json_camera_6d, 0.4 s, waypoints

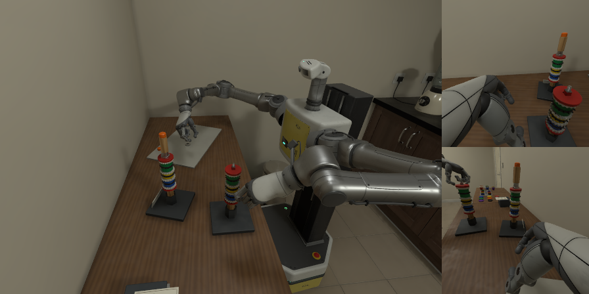R -141 -40 1121, 42 87 25, -49 45 -75, 17, tips 16 27 122, 17 74 124, 7 47 80, -11 43 72. L 90 151 676, -21 50 84, 92 -19 34, 32, tips 14 -17 123, 16 -84 124, 7 -47 80, -11 -43 71. Base. Camera 710, 2 -85 -52
{"right": {"position": [-0.141, -0.040, 1.121], "rotation": [0.764, -0.195, -0.615, -0.489, 0.447, -0.749], "gripper": 0.017, "thumb": [0.016, 0.027, 0.122], "index": [0.017, 0.074, 0.124], "middle": [0.007, 0.047, 0.080], "ring": [-0.011, 0.043, 0.072]}, "left": {"position": [0.090, 0.151, 0.676], "rotation": [-0.324, -0.847, 0.421, 0.923, -0.185, 0.336], "gripper": 0.032, "thumb": [0.014, -0.017, 0.123], "index": [0.016, -0.084, 0.124], "middle": [0.007, -0.047, 0.080], "ring": [-0.011, -0.043, 0.071]}, "base": [0.000, 0.000, 0.000]}

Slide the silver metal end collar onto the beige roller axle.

{"right": {"position": [-0.189, -0.052, 1.264], "rotation": [0.718, -0.159, -0.677, -0.571, 0.422, -0.704], "gripper": 0.017, "thumb": [0.016, 0.027, 0.122], "index": [0.017, 0.075, 0.123], "middle": [0.007, 0.047, 0.081], "ring": [-0.011, 0.044, 0.071]}, "left": {"position": [0.090, 0.150, 0.677], "rotation": [-0.324, -0.847, 0.422, 0.923, -0.186, 0.336], "gripper": 0.031, "thumb": [0.014, -0.017, 0.123], "index": [0.016, -0.084, 0.124], "middle": [0.007, -0.047, 0.079], "ring": [-0.011, -0.043, 0.071]}, "base": [0.000, 0.000, 0.000]}
